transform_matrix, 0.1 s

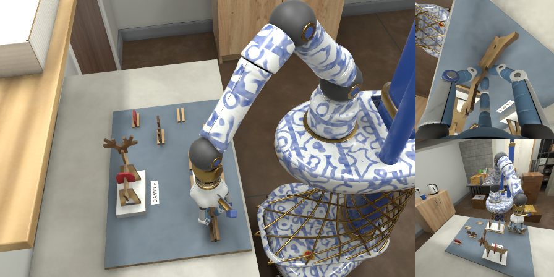R 450 245 901, 1 0 -100, 100 2 1, 17, tips 0 -15 146, 14 9 146, -15 8 147. Base. Camera 463 806 1858, -3 -65 -76, -99 10 -6
matrix: -0.015 1.000 0.007 0.450 1.000 0.015 -0.003 0.245 -0.003 0.007 -1.000 0.901; gripper: 0.017; thumb: 0.000 -0.015 0.146; index: 0.014 0.009 0.146; middle: -0.015 0.008 0.147
base: 0.000 0.000 0.000

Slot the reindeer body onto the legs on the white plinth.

matrix: -0.015 1.000 0.008 0.451 1.000 0.015 -0.002 0.246 -0.002 0.008 -1.000 0.898; gripper: 0.009; thumb: 0.000 -0.011 0.147; index: 0.010 0.007 0.146; middle: -0.011 0.006 0.147
